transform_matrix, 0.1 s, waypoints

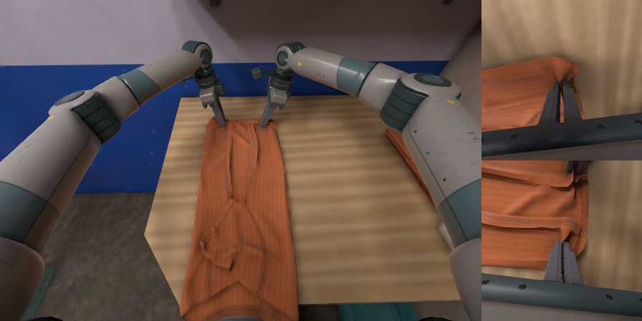R 758 -87 818, 1 22 -97, 100 -1 1, 3. L 763 69 820, 0 -22 -97, 100 0 0, 7. Base. Head 0 50. Camera 133 0 1348, 64 0 -77, 0 -100 0
right matrix: 0.011 1.000 0.010 0.758 0.975 -0.013 0.222 -0.087 0.222 0.008 -0.975 0.818; gripper: 0.003
left matrix: 0.005 1.000 0.002 0.763 0.974 -0.004 -0.224 0.069 -0.224 0.003 -0.974 0.820; gripper: 0.007
base: 0.000 0.000 0.000
head: 0.000 0.873

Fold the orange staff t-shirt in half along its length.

right matrix: 0.014 1.000 0.003 0.763 0.974 -0.014 0.227 -0.087 0.227 0.000 -0.974 0.816; gripper: 0.022
left matrix: 0.004 1.000 -0.004 0.762 0.974 -0.004 -0.227 0.069 -0.227 -0.003 -0.974 0.818; gripper: 0.010
base: 0.000 0.000 0.001
head: -0.007 0.873
